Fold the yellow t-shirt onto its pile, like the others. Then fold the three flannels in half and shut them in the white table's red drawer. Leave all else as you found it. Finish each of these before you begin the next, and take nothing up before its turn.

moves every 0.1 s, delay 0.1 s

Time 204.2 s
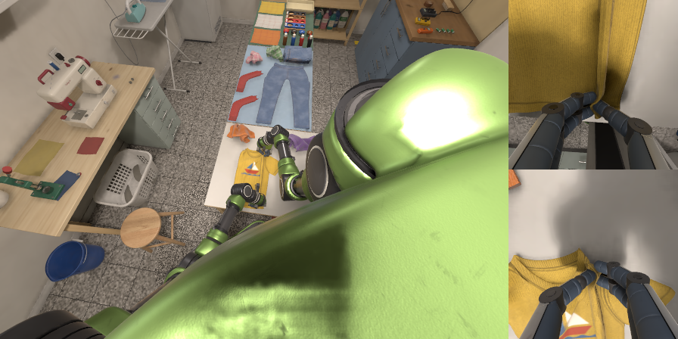C567 R514737381500600500599500485000t500496645i512509647m488510646e537653297 L503737300500600500599500485000t500508645i512496646m488496646e453654226 E466566

R496481500499501500500 L496481498
R494479500 L494479499
R493478501 L493478500
R490477501500500500500 L490477501
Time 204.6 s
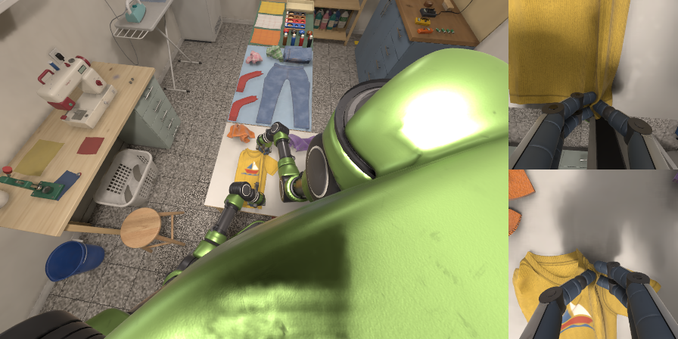C566 R513732382500600500599500485000t500496645i512509647m488510646e536653296 L502732300500600500599500485000t500508645i512496646m488496646e452654225 E466566

R488475501 L488476501
R486475501 L486476501
R484474501 L484476501
R482475502 L483476501
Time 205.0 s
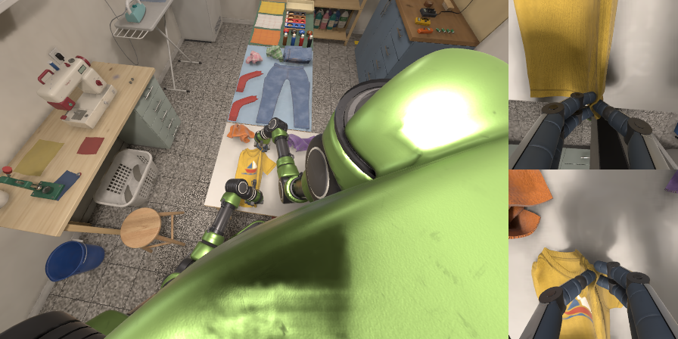C566 R510724383500600500599500485000t500496645i512509647m488510646e536653295 L498724300500600500599500485000t500508645i512496646m488496646e451655223 E466566

R481476502 L481476502
R480477503 L480477502
R479478502 L479479502
R478479503 L478480502
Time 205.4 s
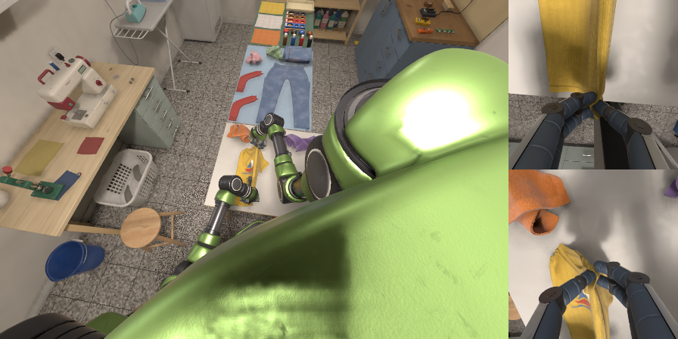C566 R504717384500600500599500485000t500496645i512509647m488510646e535653296 L493717301500600500599500485000t500508645i512496646m488496646e450655221 E466566

R477480503 L477481503
R477481503 L477483503
R476483503 L477485503
R477486503 L477487502
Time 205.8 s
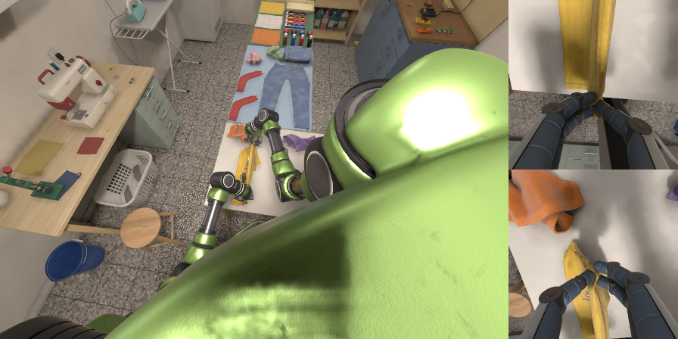C566 R497711385500600500599500485000t500496645i512509647m488510646e533652298 L486711303500600500599500485000t500508645i512496646m488496646e449655221 E466566

R477488503 L478488502
R479489503 L478490502
R479491502 L480491502
R481492502 L481492502
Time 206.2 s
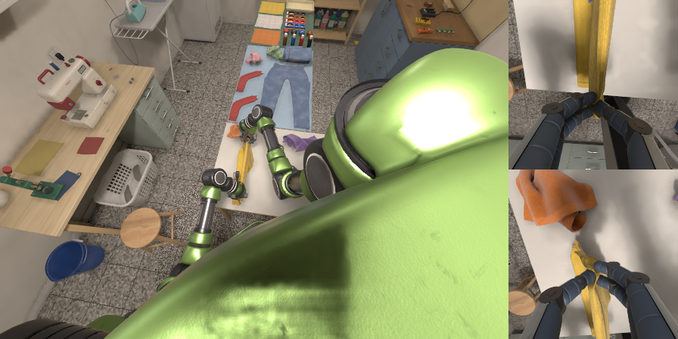C566 R490707386500600500599500485000t500496645i512509647m488510646e531652300 L479707304500600500599500485000t500508645i512496646m488496646e449655221 E466566

R481493501 L482493502
R483494502 L483495502
R485495501 L485496501
R490497501 L490497500
